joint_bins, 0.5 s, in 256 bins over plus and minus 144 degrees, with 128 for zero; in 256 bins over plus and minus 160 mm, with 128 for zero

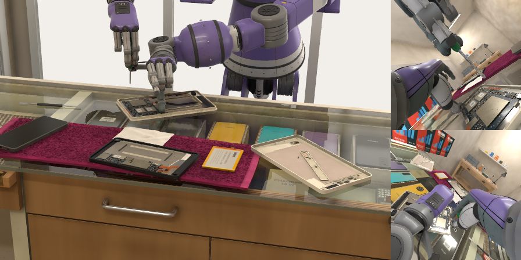R joints 117 63 -81 100 79 -57 21, 590 -242 104, 10 7 -99, 94 34 11, 2, tips 15 37 125, 23 53 125, 6 56 126, -10 42 59. L joints 100 -21 -95 47 -10 -83 93, 674 -155 44, 72 25 -64, -65 -8 -76, 44, tips 10 -8 123, 15 -90 124, 7 -44 74, -10 -40 66. Torso joints 420. Camera 1964 187 538, -90 -18 -39, -20 98 2

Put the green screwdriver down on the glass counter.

129 127 129 128 129 126 128 0 128 128 128 128 128 128 128 128 128 128 128 128 130 133 130 138 129 124 126 138 128 129 128 128 128 128 128 128 128 128 128 128 128
